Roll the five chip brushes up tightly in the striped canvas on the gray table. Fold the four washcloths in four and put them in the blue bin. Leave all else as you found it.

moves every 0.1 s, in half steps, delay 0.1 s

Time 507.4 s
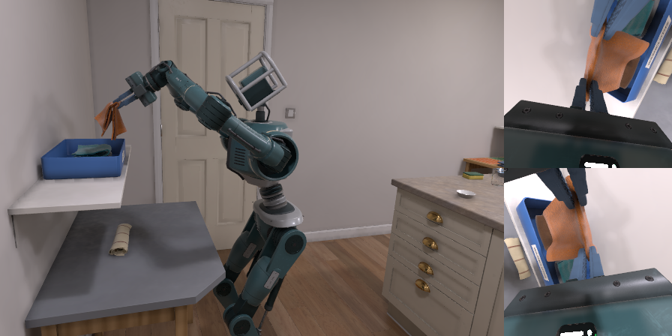C514 R377524573430554454448416482008e422523669 L384523552416554493552584517009e475522504

hold
hold
hold
hold
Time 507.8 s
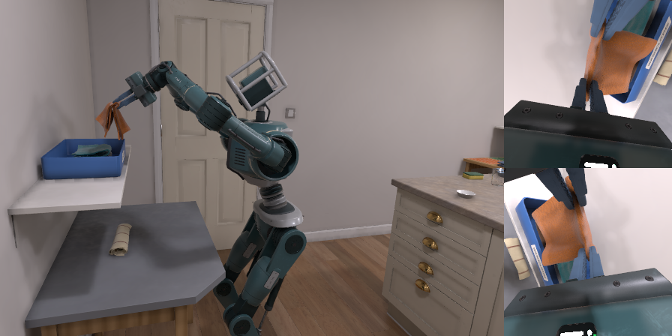C514 R377524573429554454448416482008e422523669 L384523552416553493552584518009e475522504

hold
hold
hold
hold
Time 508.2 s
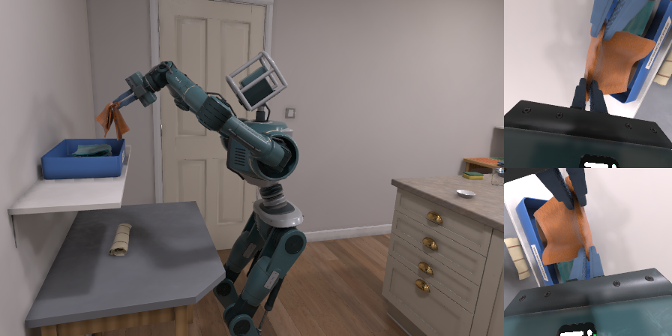C514 R377524573430554454448416482008e422523669 L384523552416553493552584518009e475522504

hold
hold
R499500502499500502500
hold
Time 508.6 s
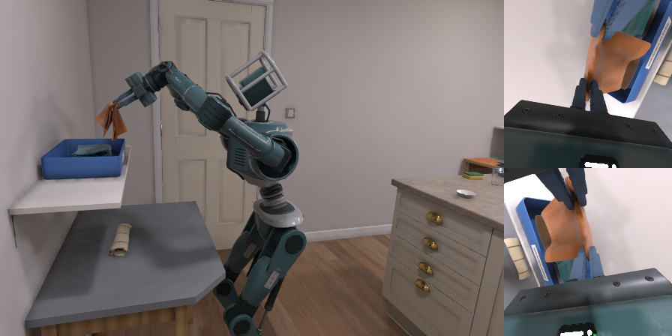C514 R377524573429554454448416482008e422523669 L384523552416553493552584518009e475522504

hold
hold
hold
hold
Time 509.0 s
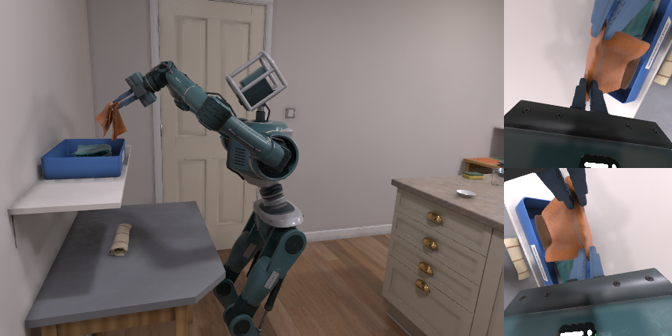C514 R377524573429553453449416482008e422523669 L384523552416553493552584518009e475522504

hold
hold
hold
hold
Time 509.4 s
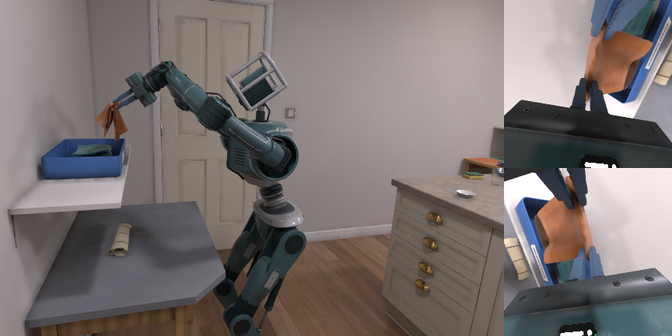C514 R377524574429553453449416482008e422523669 L384523552416553493552584518009e475522504

hold
hold
hold
hold
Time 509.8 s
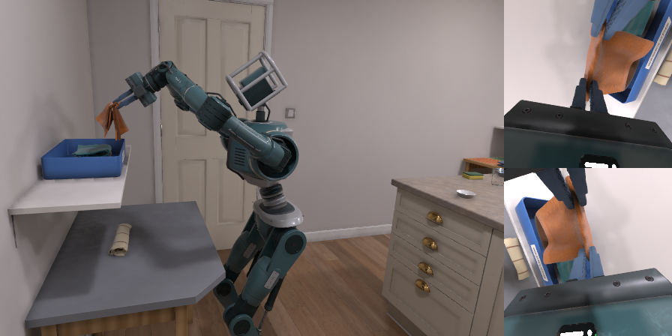C514 R377524574429553453449416482008e422523669 L384523552416553493552584518009e475522504

hold
hold
hold
hold
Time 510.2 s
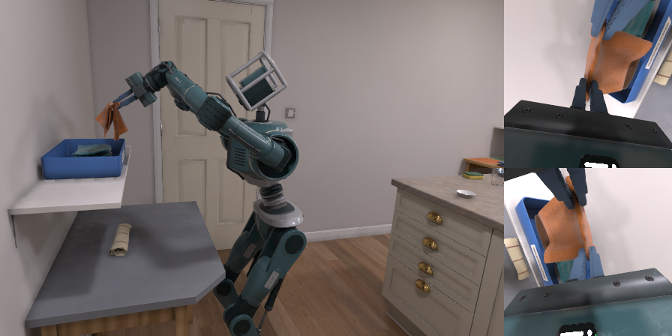C514 R377524574429553453449416482008e422523669 L384523552416553493552584518009e475522504

hold
R478502491 L479502489499500502500
R456504481498500504500 L456506481498500504500
R443508476 L443510476
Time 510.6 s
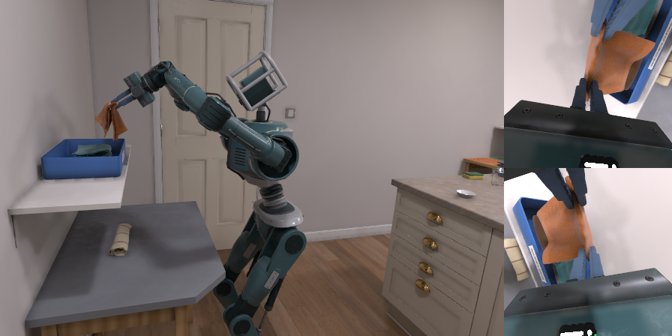C514 R374524572429553453449416482008e422523668 L381523551415553493551584518009e474523504

R443508476498500504500 L443510476498500504500e484508513
R447506477498500504500 L447506477
R447504477498500506500 L448504478498500504500
R447504477e495506470 L447506477498500504500
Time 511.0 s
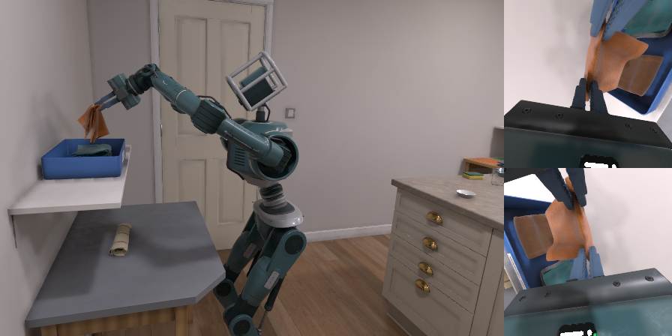C514 R362526567428551453451415483008e420526662 L369525546414551493549585517009e471525506

R447508477498502504500e496506468 L447510477498500504500
R454512480e495510472 L453514482498500504500
R459518485499500502500e493514475 L459518485
R460520487 L462520488
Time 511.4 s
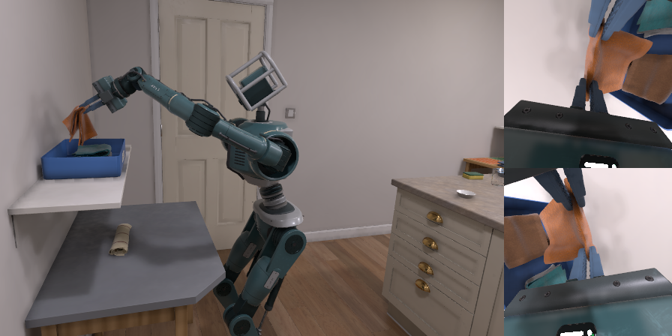C514 R352528563427550453452414484008e418528655 L358527541413549492548586516009e466528510

R462520488 L462522488
R462522486 L462522486
R462520486 L462522486
R461520485 L462522488
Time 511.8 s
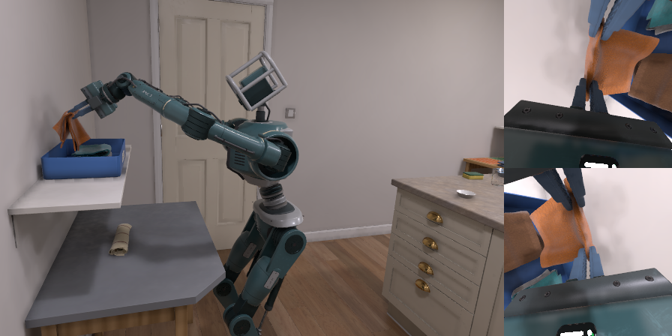C514 R343533560427549453452414483008e417531649 L350532538413549492547587516009e462531514

R462520488 L464520487
R468524489498500504500 L470524489
R475526492 L475526492499500502500
R479526493498502504500 L479528493500500504500
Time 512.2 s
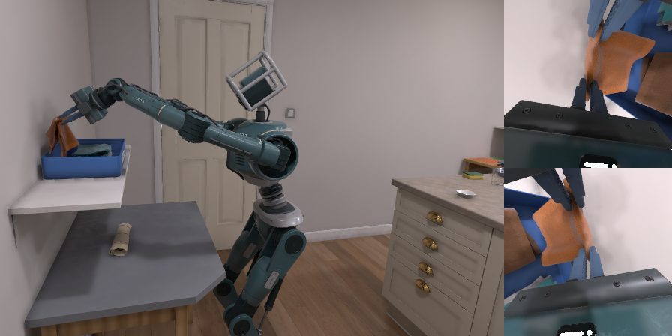C514 R336538557427548452453413484008e417535643 L343537536413549492547587516009e458535519

R479526493498502504500 L479526493
R480528491498500504500 L480528491498500504500
R479528493498500504500 L481528494498500504500
R486526496 L488528497
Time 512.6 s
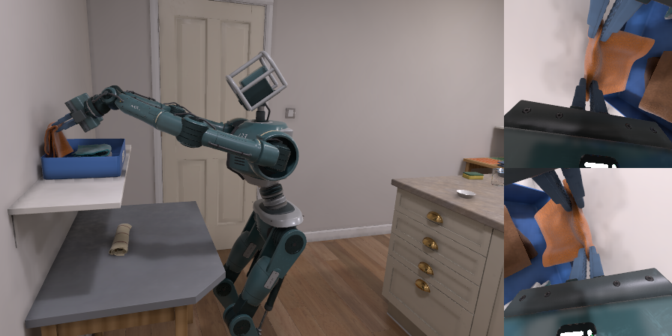C514 R331544556425547452455412484008e416538641 L339543534412546492545588515009e456539520

R496524498 L496526498
R502526501 L503524499
R504524502e495502511 L504522502
R511516505502500496500 L511516505502500496500
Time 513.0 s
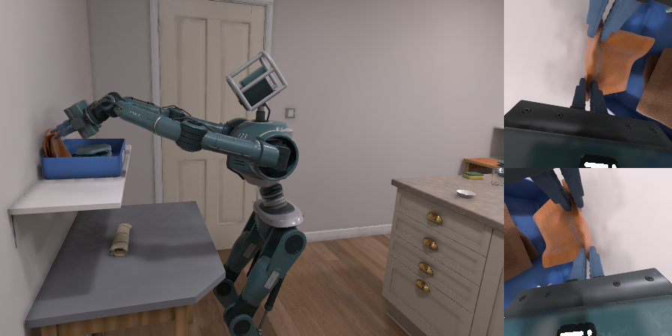C514 R331550555425546452456412485008e415541641 L338548534412546492545588515009e456542519

R522506509503500493500 L521506507502500494500e512488483
R528500510502500490500 L529500508501500492500
R528500510502500490500 L529500508502500490500
R528502510504500491500 L527502509504500491500
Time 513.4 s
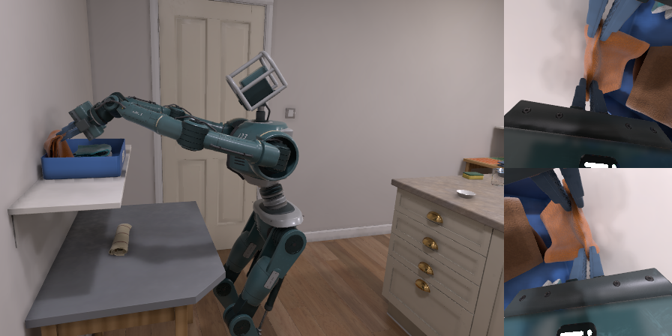C514 R335551557428550453451414484008e414540645 L342550536414550492549586516009e457541516

R524504510503500493500 L525502508504500491500
R515502506 L517502505
R506500502501500498500
hold
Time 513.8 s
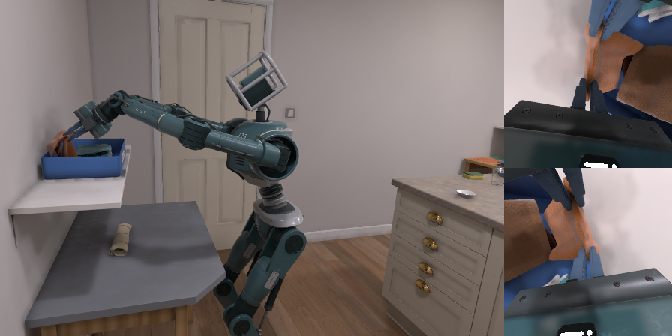C514 R339552559430554454448417482008e414539648 L347550537416555493553583518009e459539513

hold
hold
hold
hold
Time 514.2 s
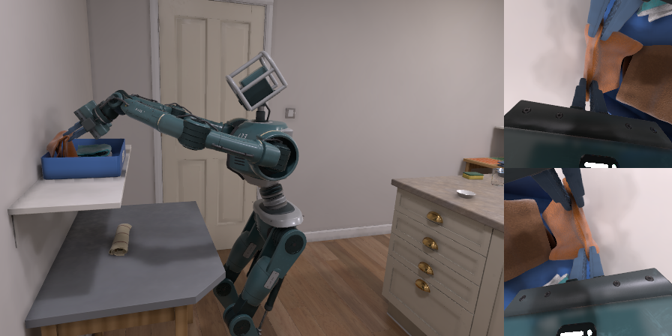C514 R339552559430554454447417482008e414539648 L347550537416555493553583518009e459539513

hold
hold
hold
hold
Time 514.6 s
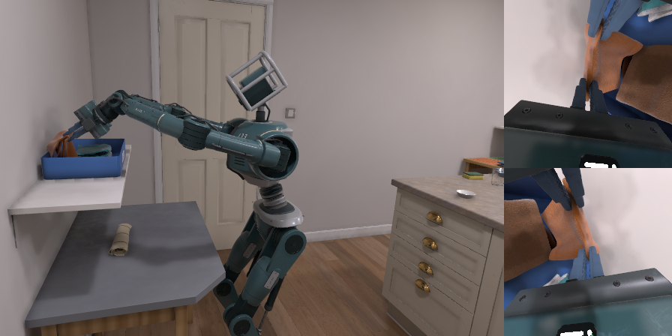C514 R339552559430554454447417482008e414539648 L346550537416555493553583518009e459539513

hold
hold
hold
hold
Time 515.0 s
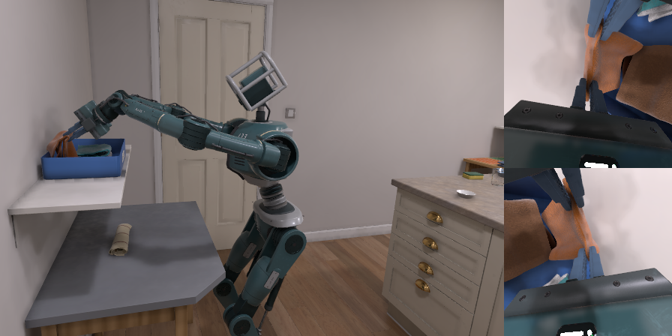C514 R339552559430554454447417482008e414539648 L346550537416555493553583518009e459539513

hold
hold
hold
hold
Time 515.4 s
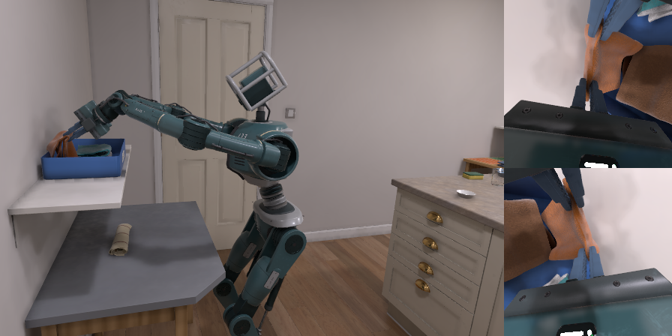C514 R339552559430554454447417482008e414539648 L346550537416555493553583518009e459539513

hold
hold
hold
hold
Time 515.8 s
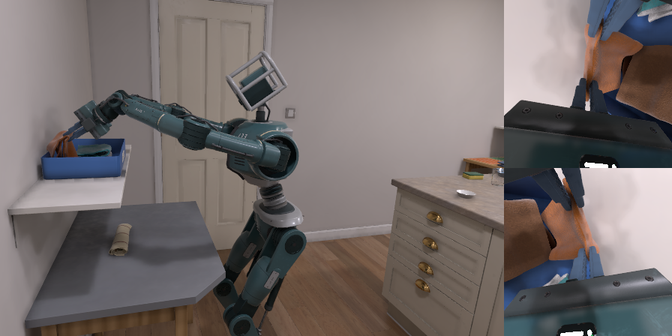C514 R339552559430554454447417482008e414539648 L346550537416555493553583518009e459539513

hold
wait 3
R502500501501500498500 L502500501
R511502505503500493500 L511502505502500494500
R521504507505500489500 L521504507503500488500
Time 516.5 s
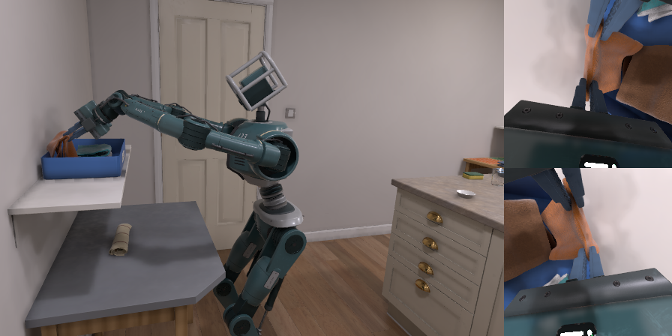C514 R339552559430555454447417482008e414539648 L347550537416555493553583518009e459539513

R527506509504500486500 L525504508504500486500
R527506509504500486500 L527506509504500486497
R525506508505500487500 L527506509504500486500
R525508508506500485500 L527506509505500487500
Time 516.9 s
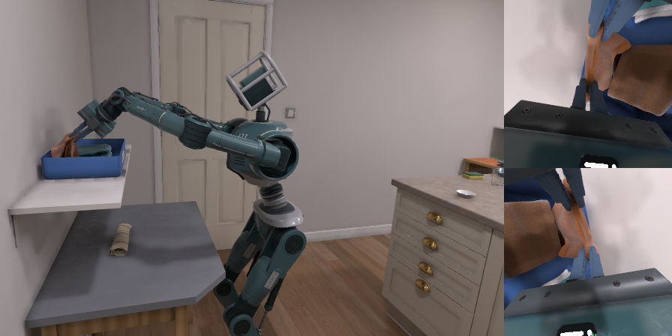C514 R344552560434561455441422480007e415538649 L351551539421561495559578520009e460538512

R525510508506500485500 L524510506505500487500
R523514508504500486500 L523514508504500484500
R523516508504500486504 L523516508504500484500
R520516509505500487500 L521514507504500486500
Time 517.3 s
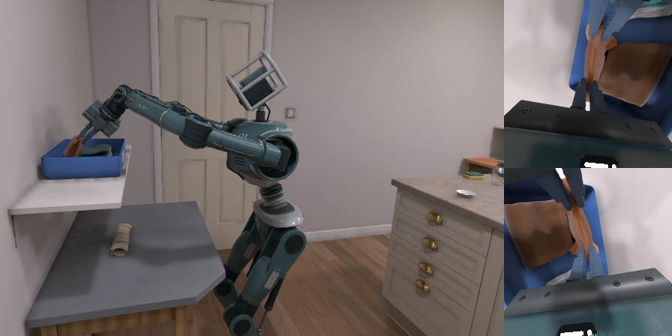C514 R350555562442569458433430477007e415537650 L357554541428570497567570523008e460538512

R513510505
R504504502502500496500 L504504500
hold
R500500500 L500500500
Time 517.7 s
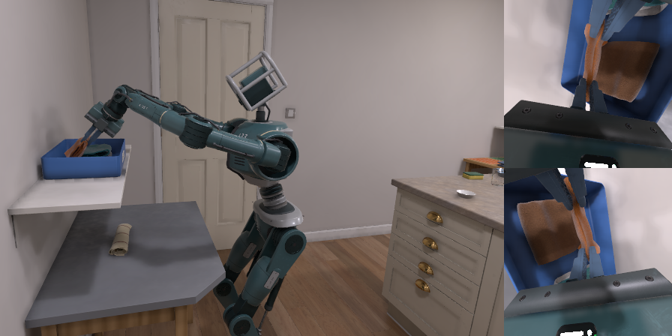C514 R352557563446574460429434475007e415538650 L359555542432574499571566524008e460538511

hold
hold
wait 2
R511500505502500496500 L512500503502500494500
R520500509504500491500 L521500507504500491500
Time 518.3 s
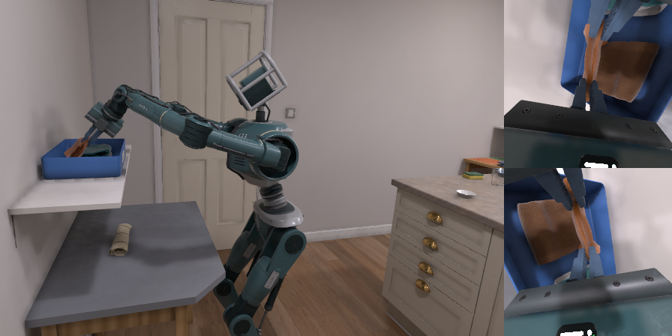C514 R352557563446574460428435475007e415538650 L359555542432574499571566524008e460538511

R527498509503500488500e504488506 L527498509505498489500
R527500509503500488500 L527500509505498489500
R522504509505500489500 L523504508503500488500
R519506506505498489500 L519506506502500490500
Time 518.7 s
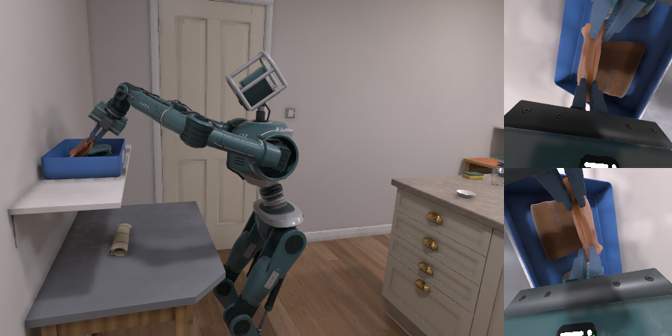C514 R357557565451578461424440474007e415536651 L364555544438578501576560526008e461537511

R517506505504498491500 L517508505504500491500
R517510507504500491500 L517510505504500491500e503494497
R515518506503500488500 L516518504503500488500
R513526505504500486500 L514524504504500486500
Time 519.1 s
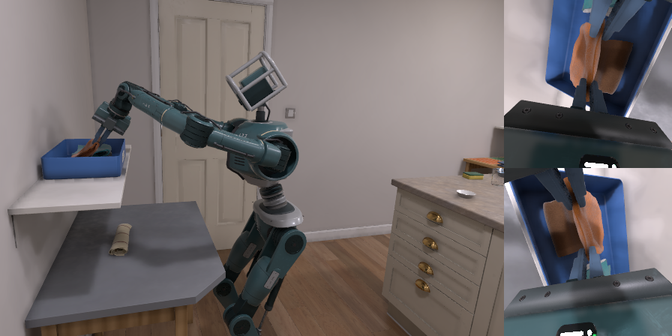C514 R361558566457583463420446472007e415536652 L368557545444582503580554528008e462537511

R511530505505500487500 L511530505505500487500
R510530502505500487500 L512530503505500487500
R510530502505500487500 L510532502504500486500
R509530504505500487500 L507530503503500488500
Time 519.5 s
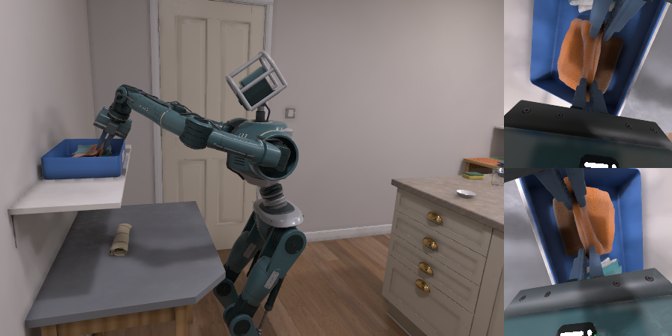C514 R364564567465587466416455471007e414538651 L371563546451587505584545529008e461538511

R507530505505500489500 L507532503503500488500
R506528502502500490500 L508528501505500489500
R504518502501500492500 L506516501503500493500
R502506501502500496500 L503506499
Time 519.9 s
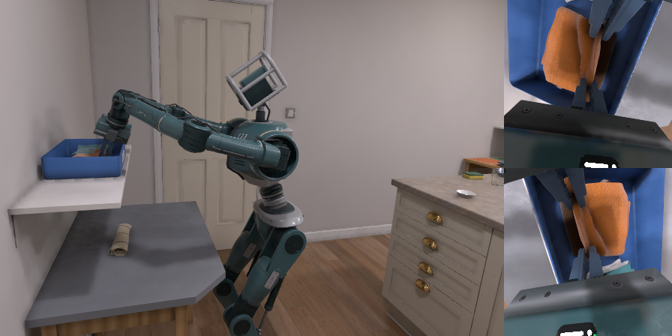C514 R366570568473591468412463470007e414541650 L373569546459591508588537530008e459541511

hold
hold
L500500500
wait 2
R500500500500500500490
R502500501
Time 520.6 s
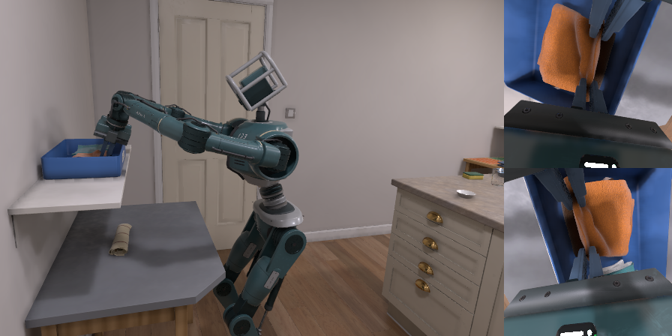C514 R366571568474591469412464469007e414541649 L373570546460591508588536530008e459542511

R501500503500500500510 L502500501500500500505
R501500503500500500507
hold
hold
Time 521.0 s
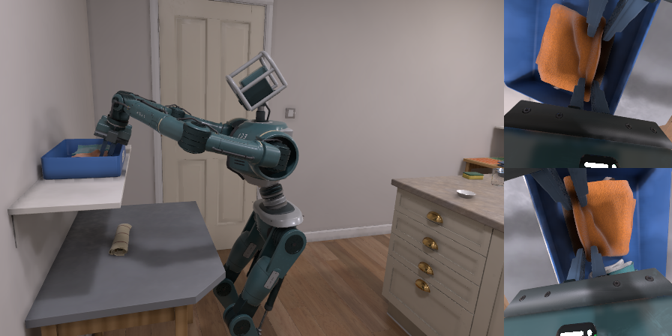C514 R366571568474591469412464469013e413541650 L373570547460591508588536530013e459542511

R501500498500500500507 L500498500500500500507
R503498499 L502498501
hold
hold
